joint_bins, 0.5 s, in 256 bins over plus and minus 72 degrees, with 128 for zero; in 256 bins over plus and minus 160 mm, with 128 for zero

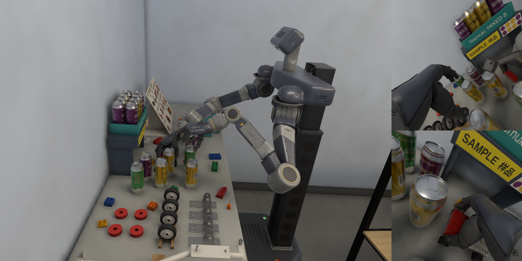R joints -4 65 -74 64 28 -71 72, 583 110 865, 2 13 -99, 100 -1 2, 57, tips 16 9 124, 24 82 125, 6 81 124, -10 43 56, -22 42 50. L joints 74 60 -69 125 39 -74 35, 492 271 1031, 37 0 -93, -93 0 -37, 73, tips 15 -3 124, 24 -91 125, 6 -91 125, -10 -40 66, -21 -39 59. Torso joints 552. Base. Camera 485 1296 1568, -3 -91 -42, -100 0 6

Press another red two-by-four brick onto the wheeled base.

128 128 128 127 128 128 128 112 128 128 128 128 128 128 128 128 128 128 128 128 128 128 128 128 128 128 128 128 128 128 193 128 128 128 128 128 128 128 128 128 128 128 128 128 128 128 128 128 128 128
